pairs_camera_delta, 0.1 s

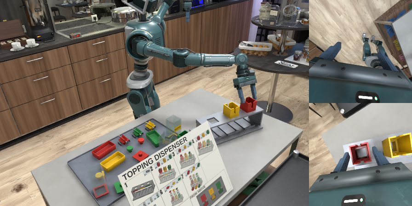R 487 -20 1281, 23 97 7, -91 24 -33, 68. L 250 -629 1849, 6 86 50, -18 50 -84, 110. Base. Camera 831, -6 -86 -50

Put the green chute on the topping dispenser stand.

R: position x=-16 y=-25 z=-22 rotation rx=+1.2 ry=+2.3 rz=+1.8 | L: position x=+0 y=+0 z=+0 | base forward=+0 left=+0 turn_left=+0.0
